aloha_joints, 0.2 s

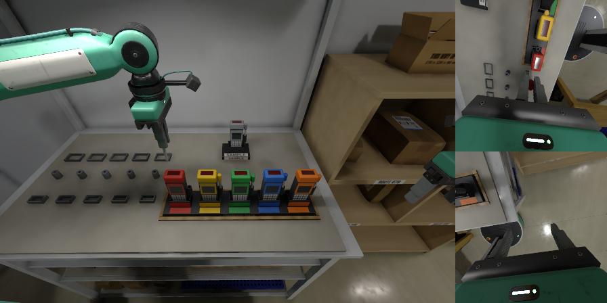R joints 113 87 -97 126 -80 102 -145, 403 -434 219, 0 -1 -100, 8 -100 1, 80. L joints 113 47 -93 116 110 -96 -16, 485 191 279, -1 1 -100, -100 -7 1, 10. Torso joints 614. Base. Camera 137 5 571, 74 5 -67, 7 -100 0
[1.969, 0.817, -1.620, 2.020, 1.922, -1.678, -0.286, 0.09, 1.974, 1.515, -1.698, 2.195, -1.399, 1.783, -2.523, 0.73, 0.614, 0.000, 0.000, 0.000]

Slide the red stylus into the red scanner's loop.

[1.967, 0.734, -1.616, 2.033, 1.937, -1.641, -0.196, 0.00, 1.976, 1.514, -1.697, 2.195, -1.397, 1.785, -2.522, 0.73, 0.613, 0.000, 0.000, 0.000]
